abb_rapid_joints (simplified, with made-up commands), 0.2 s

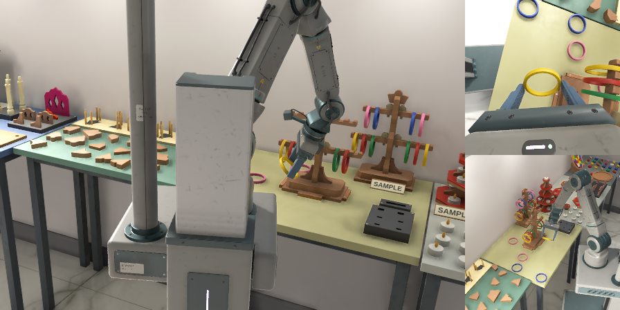R joints 42 26 0 128 40 40 14, 395 -178 127, 20 37 -91, 98 -4 20, 76. Torso joints 512. Base. Camera -1018 -86 692, 93 6 -36, 8 -100 4
MoveAbsJ [42.3,26.2,0.2,127.7,40.1,39.6,13.6], v10, fine, tool0;
g_MoveTo 75.6;
Set_torso [512.1];
Set_base [0.0,0.0,0.0];

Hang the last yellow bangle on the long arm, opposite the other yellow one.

MoveAbsJ [50.7,33.4,-0.4,120.6,40.5,47.4,5.1], v300, fine, tool0;
g_MoveTo 71.9;
